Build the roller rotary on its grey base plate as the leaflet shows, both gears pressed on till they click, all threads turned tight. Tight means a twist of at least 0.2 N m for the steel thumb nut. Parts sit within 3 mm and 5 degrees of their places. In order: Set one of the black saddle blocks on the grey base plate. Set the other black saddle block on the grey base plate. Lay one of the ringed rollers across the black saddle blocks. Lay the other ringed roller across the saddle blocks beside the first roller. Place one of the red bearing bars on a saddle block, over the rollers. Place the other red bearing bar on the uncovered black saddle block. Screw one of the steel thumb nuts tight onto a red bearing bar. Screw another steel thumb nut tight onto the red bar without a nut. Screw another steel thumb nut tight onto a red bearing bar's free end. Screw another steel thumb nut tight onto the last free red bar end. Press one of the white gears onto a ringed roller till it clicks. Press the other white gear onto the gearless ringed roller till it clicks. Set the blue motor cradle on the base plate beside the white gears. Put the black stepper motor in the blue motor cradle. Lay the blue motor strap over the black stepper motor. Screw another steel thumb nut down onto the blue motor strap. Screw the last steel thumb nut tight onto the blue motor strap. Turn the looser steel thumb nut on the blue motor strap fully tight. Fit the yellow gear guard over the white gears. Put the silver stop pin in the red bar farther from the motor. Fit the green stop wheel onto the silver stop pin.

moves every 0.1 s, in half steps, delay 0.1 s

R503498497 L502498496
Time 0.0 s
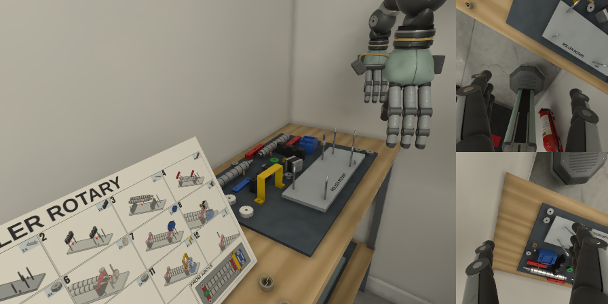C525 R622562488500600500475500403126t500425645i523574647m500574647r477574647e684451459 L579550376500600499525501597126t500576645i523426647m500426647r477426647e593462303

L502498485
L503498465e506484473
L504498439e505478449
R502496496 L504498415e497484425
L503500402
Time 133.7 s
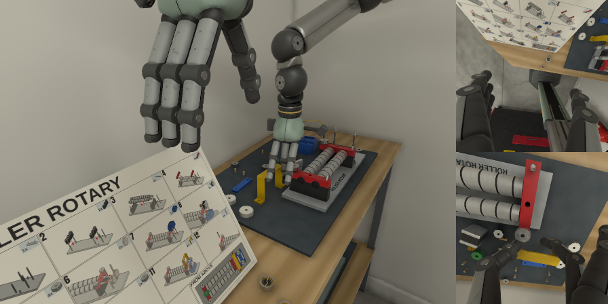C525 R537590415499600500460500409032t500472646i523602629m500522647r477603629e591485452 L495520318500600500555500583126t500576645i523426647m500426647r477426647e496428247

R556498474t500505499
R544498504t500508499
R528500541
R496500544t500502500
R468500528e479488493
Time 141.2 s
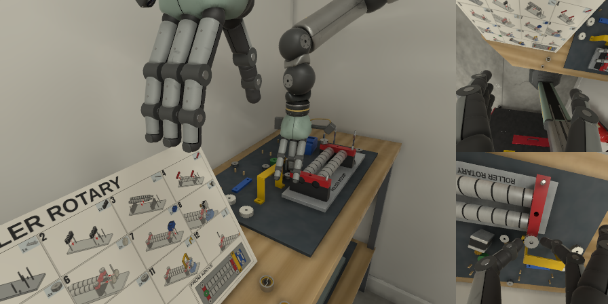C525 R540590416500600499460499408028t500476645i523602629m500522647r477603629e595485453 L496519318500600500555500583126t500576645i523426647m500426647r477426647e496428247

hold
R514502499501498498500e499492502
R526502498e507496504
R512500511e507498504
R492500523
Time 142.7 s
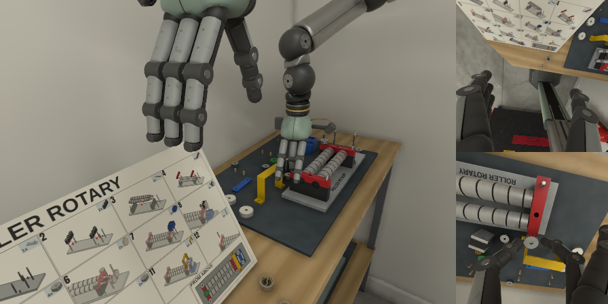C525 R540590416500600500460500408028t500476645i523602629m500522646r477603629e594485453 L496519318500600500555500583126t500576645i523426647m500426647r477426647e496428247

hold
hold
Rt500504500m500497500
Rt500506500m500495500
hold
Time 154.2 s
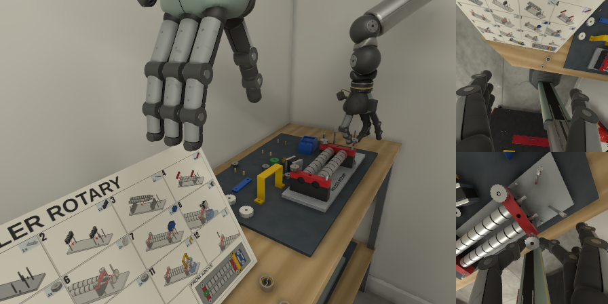C525 R592585444500600499593501537018t500481645i523579645m500517646r477578645e653474461 L496519319500600500555500583126t500576645i523426647m500426647r477426647e496428247

hold
hold
hold
hold
R503498499
hold
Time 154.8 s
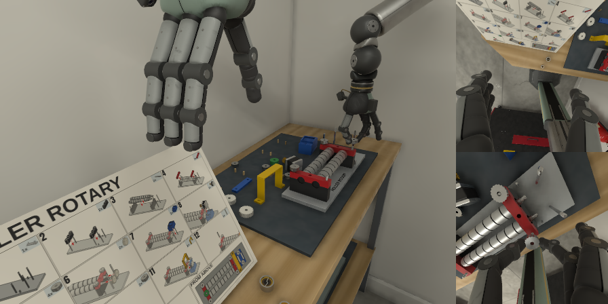C525 R592585444499600498593501537018t500481645i523579645m500517646r477578645e653474461 L496519319500600500555500583126t500576645i523426647m500426647r477426647e496428247

R503498499
hold
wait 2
R501500498503500499500
R499504497505500498500
R500508496505500498500
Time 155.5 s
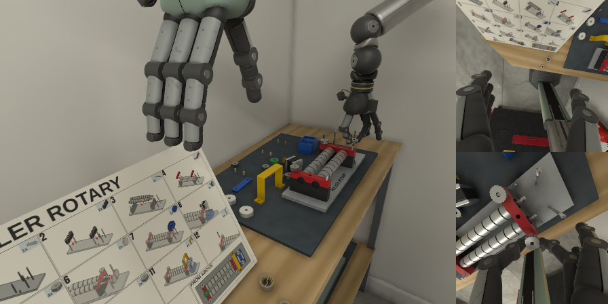C525 R593586444500600500593500537018t500481645i523579645m500517646r477578645e652474461 L496519319500600500555500583126t500576645i523426647m500426647r477426647e496428247

R500508496
R501506498
R501504498
R501506498
R501508498
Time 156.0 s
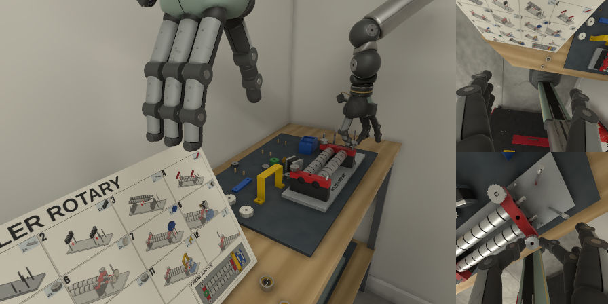C525 R592588444500600501593499537018t500481645i523579645m500517646r477578645e651475461 L496519319500600500555500583126t500576645i523426647m500426647r477426647e496428247

R501508498
R501508498
R501506498
hold
R501498498
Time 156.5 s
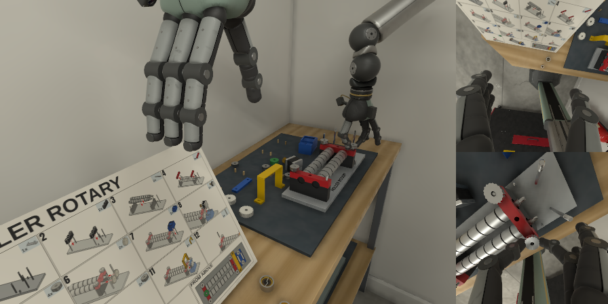C525 R592590444500600501593499537018t500481645i523579645m500517646r477578645e650476461 L496519319500600500555500583126t500576645i523426647m500426647r477426647e496428247

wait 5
Rt500507498m500489497
Rt500501500m500499500
R503500499t500499500m500501500
R502500501497500501500
R494500510t500499500
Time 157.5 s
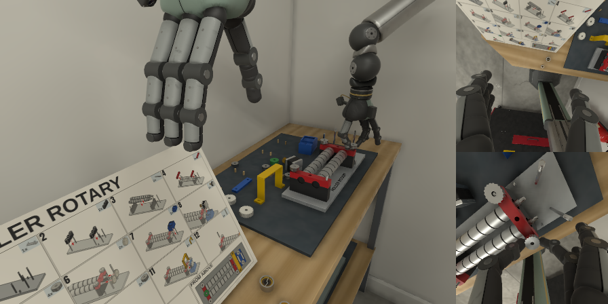C525 R592590444500600501593500537021t500480645i523579645m500519647r477578645e650476461 L496519319500600500555500583126t500576645i523426647m500426647r477426647e496428247

R486500517t500499500m500501500
R487498499t500498500m500502500
R492498473
R503498454m500501499
R513498448498500499500m500496499
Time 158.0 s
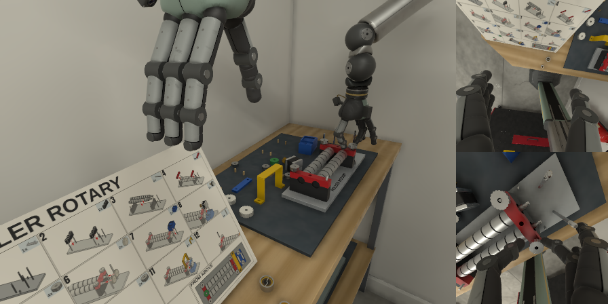C525 R590590445500600500593500537029t500478645i523579645m500525647r477578645e648476462 L496519319500600500555500583126t500576645i523426647m500426647r477426647e496428247

R532498475m500492498
R551498508i500504498r500504498
R529500530t500499500i500514492m500499500r500514492
R497500542
R482498549i500513491r500513492
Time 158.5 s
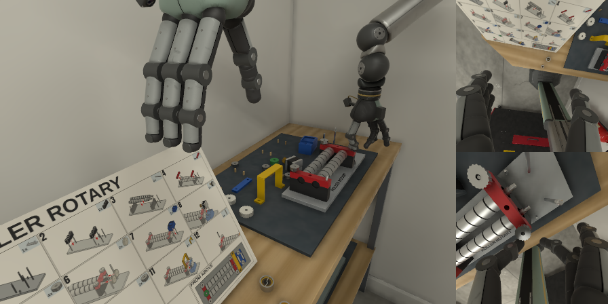C525 R597590442500600499593500537028t500476645i523586641m500521646r477585642e654476460 L496519318500600500555500583126t500576645i523426647m500426647r477426647e496428247

R480500556i500510493r500511492
R469502526t500507498
R454498488t500506498
R474496465t500502499i500503497r500504497
R506496453i500503497r500503497
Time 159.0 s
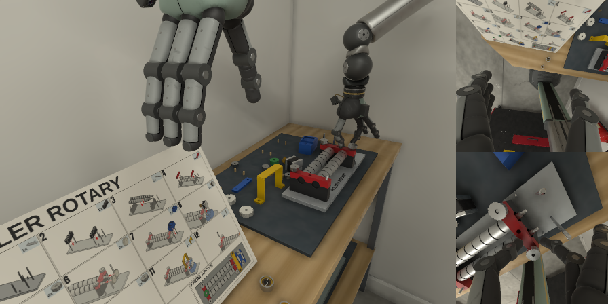C525 R589590449500600499593500537028t500476645i523599633m500521646r477598633e648476462 L496519319500600500555500583126t500576645i523426647m500426647r477426647e496428247

R520498447i500503497r500503498e500500500
R521498445
R533498477m500493499
R550500509
R529500530i500501500m500499500
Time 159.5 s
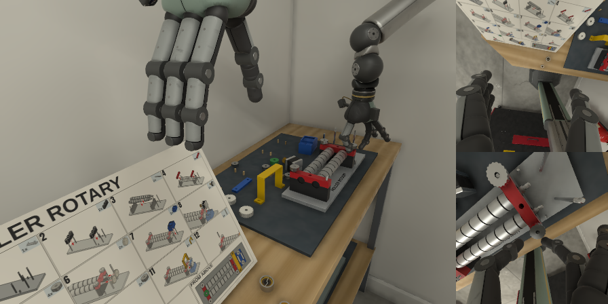C525 R595590439500600500593500537027t500477644i523602630m500522647r477602630e653476461 L496519318500600500555500583126t500576645i523426647m500426647r477426647e496428247

R495500541t500499501
R482498549
R480498556t500503500
R470502525t500507499
R453500490t500506499
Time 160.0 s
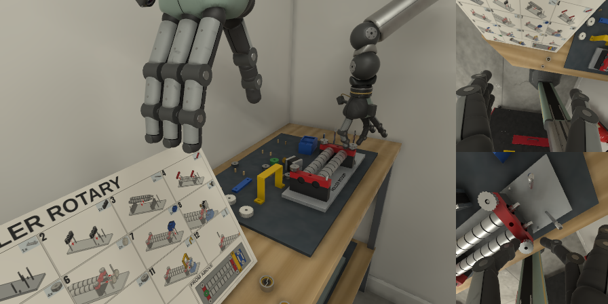C525 R593590450500600500593500537030t500473646i523602629m500521647r477602630e651476461 L495520318500600500555500583126t500576645i523426647m500426647r477426647e496428247

R476498466t500502499
R506496453
R519496449
R521498445e500500500
R535498474m500492498e524492497
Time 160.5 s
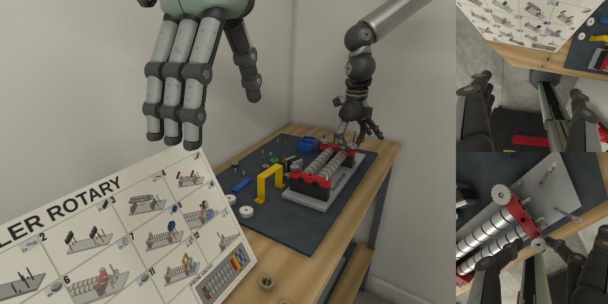C525 R590590442501600500593499537034t500477645i523602629m500528648r477602630e648477462 L496519319500600500555500583126t500576645i523426647m500426647r477426647e496428247

R548498508m500496499
R528500532
R497500542m500501500
R482498549m500501500
R480500556
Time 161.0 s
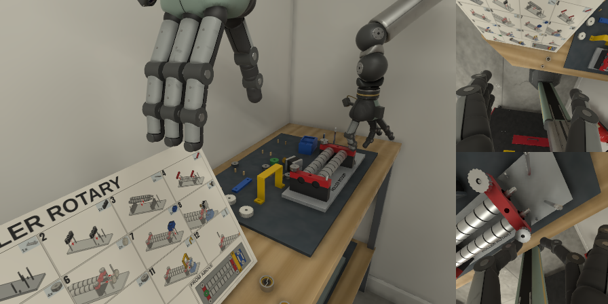C525 R596590443500600499593500537031t500473645i523602629m500521646r477602630e654475461 L496519318500600500555500583126t500576645i523426647m500426647r477426647e496428247

R469502526t500507499
R454500488
R475498463t500502500
R507496454
R519496449
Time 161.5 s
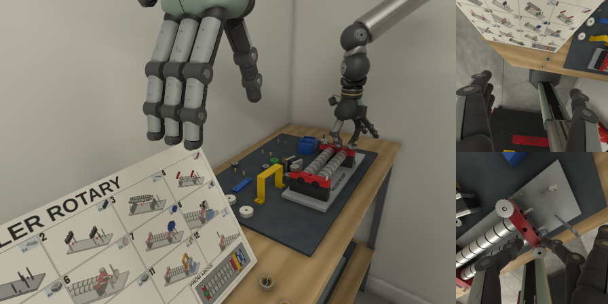C525 R588590447500600500593500537028t500477645i523602629m500522647r477602630e647476462 L496519319500600500555500583126t500576645i523426647m500426647r477426647e496428247

R520498447m500494499
R534498476m500492499
R550498509
R528500532m500499500
R495500541
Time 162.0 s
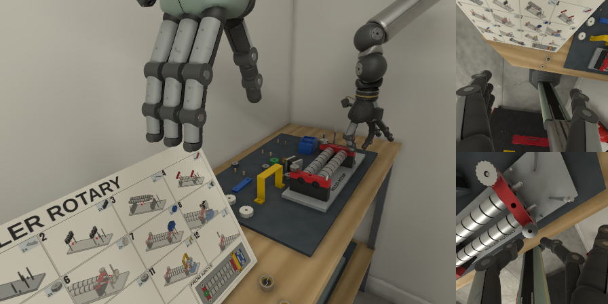C525 R596590440500600500593500537027t500477645i523602629m500521647r477602630e654476461 L496519318500600500555500583126t500576645i523426647m500426647r477426647e496428247

R482498549m500501500
R481500554
R470502525t500507498e463496509
R456500489
R473496467t500502500
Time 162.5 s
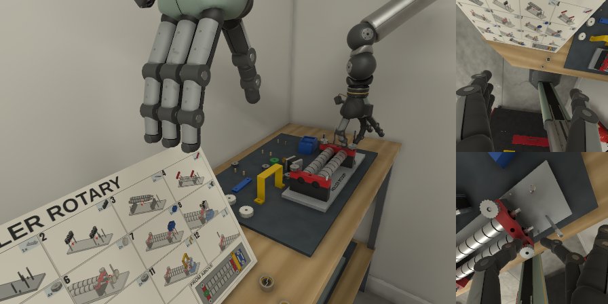C525 R590590450500600499593500537028t500476645i523602629m500522647r477602630e648475462 L496519319500600500555500583126t500576645i523426647m500426647r477426647e496428247

R506496453
R520496447t500499500
R518498443
R506498464m500492498
Rm500496499
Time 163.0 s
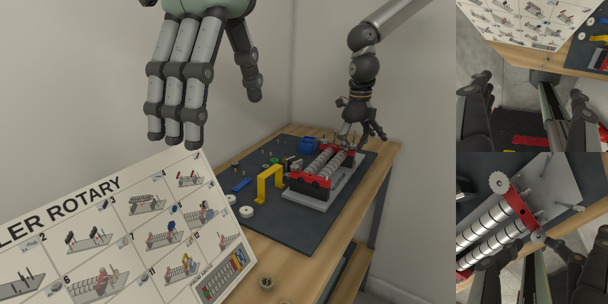C525 R591590439500600500593500537031t500477645i523602629m500525647r477602630e648477462 L496519319500600500555500583126t500576645i523426647m500426647r477426647e496428247

Rm500499500
hold
hold
hold
R532498509
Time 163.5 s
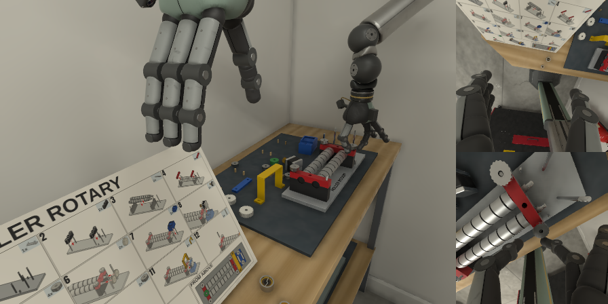C525 R591590438500600500593500537028t500476645i523602629m500522647r477602630e647477462 L496519319500600500555500583126t500576645i523426647m500426647r477426647e496428247

R553498520
R533498532
R495498541
R480500548
R479500555t500505499
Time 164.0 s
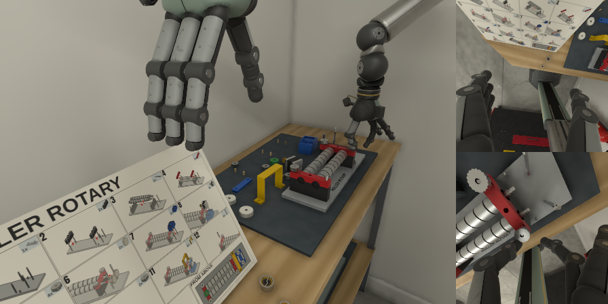C525 R597590443500600499593501537032t500472645i523602629m500522647r477602630e654476460 L496519318500600500555500583126t500576645i523426647m500426647r477426647e496428247

R468500525t500508499
R453500490t500507499
R476498466t500502500
R507496454
R520496447t500499500
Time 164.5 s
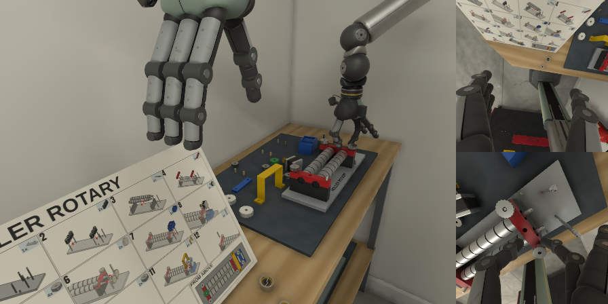C525 R588590446500600500593500537029t500477645i523602629m500524647r477602630e648477462 L496519319500600500555500583126t500576645i523426647m500426647r477426647e496428247

R521498445e500500500
R534500476m500492498e523494497
R549500511m500496499
R528500532m500499500
R495498541
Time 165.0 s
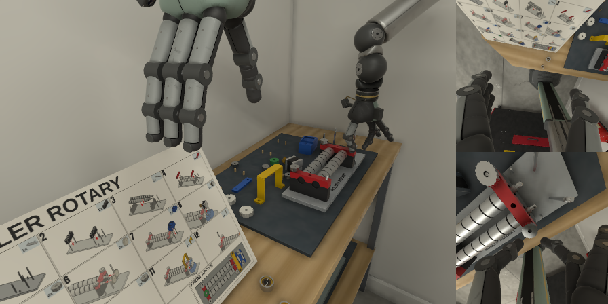C525 R597590441501600500593500537028t500476645i523602629m500521646r477602630e655476460 L496519318500600500555500583126t500576645i523426647m500426647r477426647e496428247

R482498549
R482498552
R468500524t500508499
R453500490t500507499
R476498466t500502500
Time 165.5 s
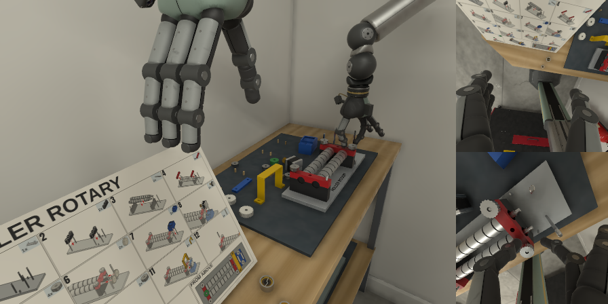C525 R592590450500600499593500537030t500475645i523602629m500522647r477602630e651476461 L495519319500600500555500583126t500576645i523426647m500426647r477426647e496428247

R506496453
R519498449
R521498445
R534498476m500492498
R550498509
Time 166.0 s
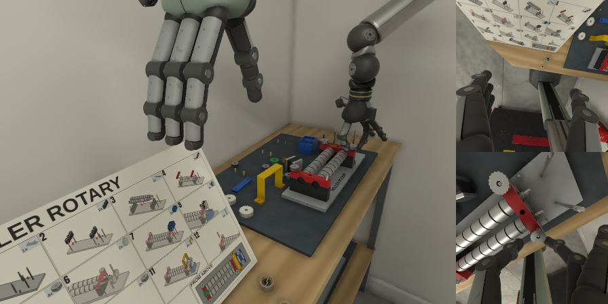C525 R591590440500600500593500537031t500477645i523602629m500525647r477602630e648477462 L496519319500600500555500583126t500576645i523426647m500426647r477426647e496428247

R528500532m500499500
R497500542
R482498549
R481500554e483490506
R468500524t500507498e465494510
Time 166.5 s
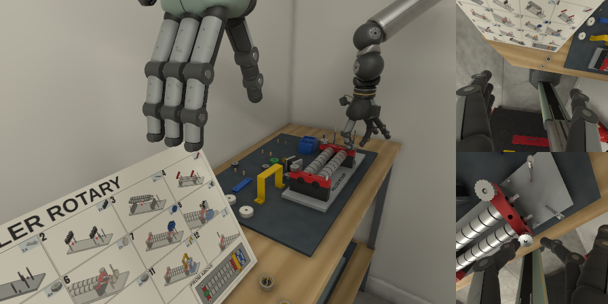C525 R594590448500600499593500537033t500471646i523602629m500522647r477602630e653475461 L496519318500600500555500584126t500576645i523426647m500426647r477426647e496428247

R453498490t500506498
R476498466t500502499
R507498454
R520498447
R521498445
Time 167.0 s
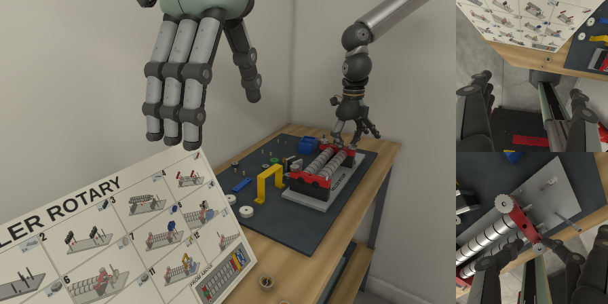C525 R590590444501600500593499537033t500477645i523602629m500528648r477602630e648476462 L496519319500600500555500583126t500576645i523426647m500426647r477426647e496428247

R533498477m500492498
R550498509m500496499
R528500532m500499499
R495500541m500501500
R482498549
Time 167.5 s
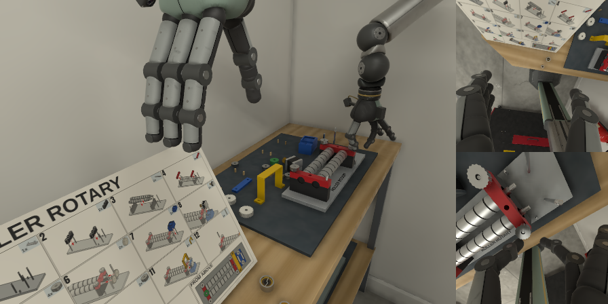C525 R597590442500600499593500537027t500476645i523602629m500521646r477602630e655476460 L496519318500600500555500583126t500576645i523426647m500426647r477426647e496428247

R481500554
R469502526t500507499
R453500490t500506499
R474496465t500502500
R506496453
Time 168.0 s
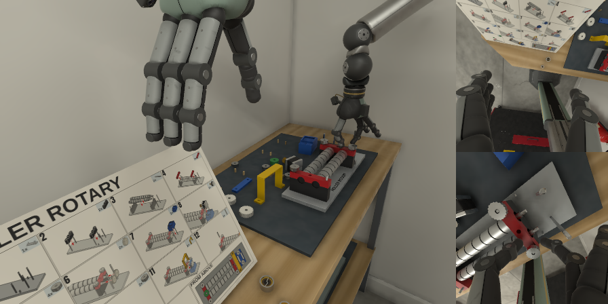C525 R589590449500600499593500537028t500476645i523602629m500522646r477602630e648476462 L496519319500600500555500583126t500576645i523426647m500426647r477426647e496428247

R520498447t500499500
R521498445m500495499e502500501
R534498476m500492499e523494497
R549498511
R530498533m500499500
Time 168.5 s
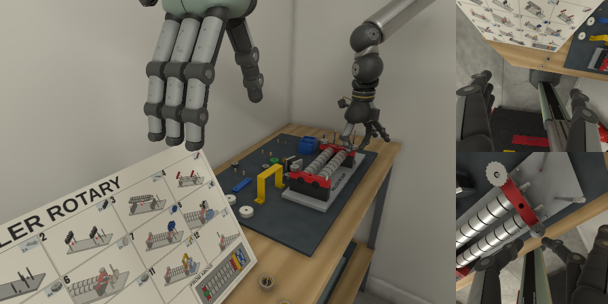C525 R593590439500600500593500537029t500476645i523602629m500523647r477602630e650476461 L496519318500600500555500583126t500576645i523426647m500426647r477426647e496428247

R497500542
R481498547
R484500553t500504499
R488502525t500508499
R486500488t500507499
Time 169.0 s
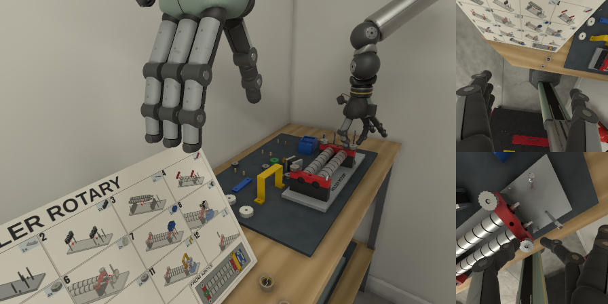C525 R594590449500600500593500537032t500472645i523602629m500522647r477602630e653475461 L495519318500600500555500584126t500576645i523426647m500426647r477426647e496428247

R492496468t500503500
R502494467t500501500
R506494481t500499500
Rt500499500
R501500498
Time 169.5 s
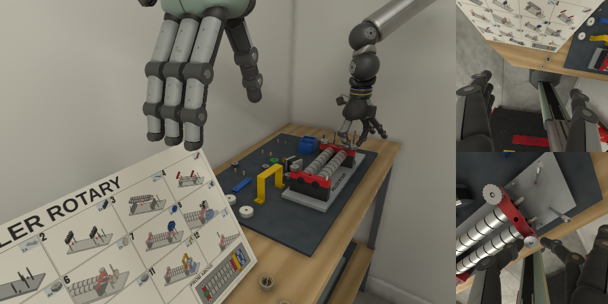C525 R593589444500600500593500537027t500477645i523602629m500522647r477602630e652476461 L496519318500600500555500583126t500576645i523426647m500426647r477426647e496428247

hold
hold
hold
R492498510
R483500518
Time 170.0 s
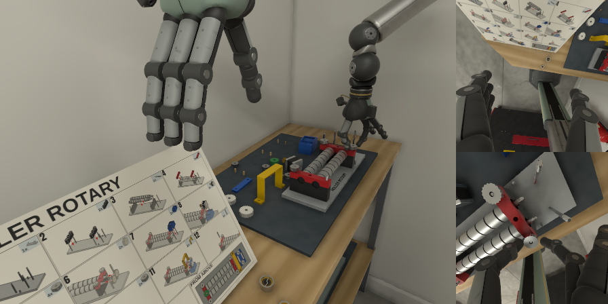C525 R593590445500600499593500537028t500476645i523602629m500522647r477602630e651476461 L496519319500600500555500583126t500576645i523426647m500426647r477426647e496428247

R484500500
R492500473
R502498455
R511498451501500503500
R535498474m500492498
